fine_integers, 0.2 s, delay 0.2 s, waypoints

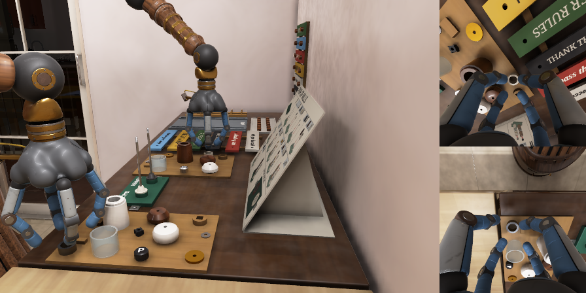R 501 -284 57, 1 0 -100, 70 71 0, 78, tips 0 -50 179, 32 0 179, 0 48 179, -32 0 179. L 691 289 65, 0 0 -100, -18 98 0, 39, tips 0 29 179, 29 0 179, 0 -29 179, -29 0 179. Base. Camera 863 -802 390, -11 95 -30, 99 11 -1
50071,-28431,5679,11900,29024,54,7838,0,-4961,17882,3216,39,17875,2,4837,17866,-3222,-3,17904,69071,28943,6497,2770,-31283,27,3861,0,2921,17874,2895,31,17924,1,-2900,17922,-2878,41,17888,0,0,0

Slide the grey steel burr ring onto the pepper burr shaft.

50102,-28392,3622,11813,29064,85,7961,0,-4927,17917,3202,39,17878,2,4894,17859,-3234,-3,17908,69075,29038,6463,2771,-31281,44,3864,0,2930,17874,2906,31,17921,1,-2912,17919,-2889,41,17885,8,0,-4
